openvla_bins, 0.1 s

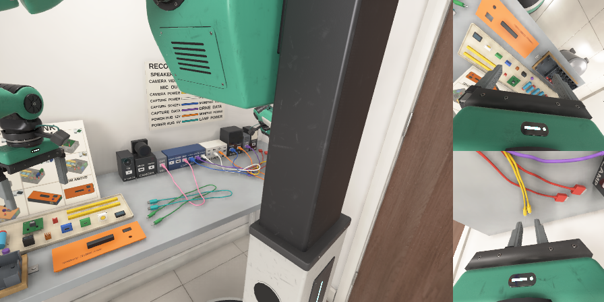R 255 -31 1292, 40 74 55, -45 -37 82, 26. L -440 92 589, -6 92 39, -36 34 -87, 110. Base. Camera 548, 5 -92 -39

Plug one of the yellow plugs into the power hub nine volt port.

137 131 132 127 140 133 60 128 128 128 128 128 128 255 128 128 128
